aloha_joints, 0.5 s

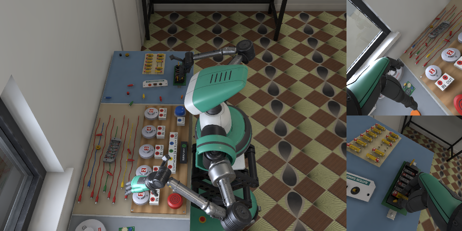R joints 81 137 -90 135 64 -63 104, 242 -545 39, 23 22 -95, 0 -97 -23, 3, tips 15 34 124, 16 59 125, 7 44 65, -10 42 58, -21 41 52. L joints 100 110 -60 128 105 -78 7, 359 375 245, 0 0 -100, -97 26 0, 96, tips 15 12 123, 21 -106 124, 4 -106 125, -13 -107 122, -28 -104 102. Torso joints 218. Base. Camera 144 1052 1563, 6 -64 -77, -100 -6 -4
[1.745, 1.919, -1.044, 2.240, 1.840, -1.353, 0.127, 1.00, 0.015, 0.012, 0.123, 0.021, -0.106, 0.124, 0.004, -0.106, 0.125, -0.013, -0.107, 0.122, -0.028, -0.104, 0.102, 1.420, 2.392, -1.565, 2.348, 1.119, -1.091, 1.807, 0.03, 0.015, 0.034, 0.124, 0.016, 0.059, 0.125, 0.007, 0.044, 0.065, -0.010, 0.042, 0.058, -0.021, 0.041, 0.052, 0.218, 0.000, 0.000, 0.000]

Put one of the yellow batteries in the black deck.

[1.745, 1.918, -1.043, 2.240, 1.839, -1.353, 0.128, 1.00, 0.015, 0.012, 0.123, 0.021, -0.106, 0.124, 0.004, -0.106, 0.125, -0.013, -0.107, 0.122, -0.028, -0.104, 0.102, 1.417, 2.385, -1.576, 2.345, 1.107, -1.084, 1.816, 0.00, 0.016, 0.039, 0.123, 0.016, 0.055, 0.124, 0.007, 0.044, 0.064, -0.010, 0.043, 0.057, -0.021, 0.041, 0.052, 0.219, 0.000, 0.000, 0.000]
